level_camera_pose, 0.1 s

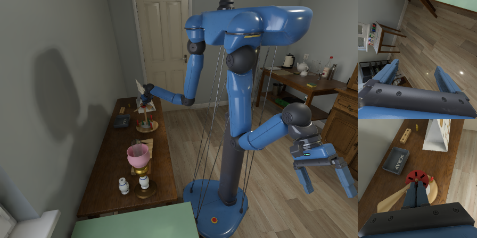R -328 644 1408, -38 78 50, 80 -1 60, 7. L 396 439 327, 24 73 -63, -40 67 62, 94. Base. Camera 1668, -2 50 86, 100 5 0
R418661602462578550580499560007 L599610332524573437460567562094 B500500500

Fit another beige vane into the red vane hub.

R418661602465578552583499556000
